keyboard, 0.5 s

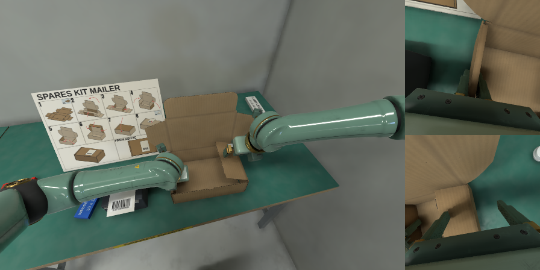R 137 460 349, -8 91 41, 99 2 15, 109. L -106 556 303, -7 91 40, 99 1 15, 15. Base. Head 0 47. Camera 1380, 0 73 68, 100 0 0

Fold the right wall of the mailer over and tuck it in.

R> a1 f63 s1 l1 x39 L> d1 r1 w1 x1
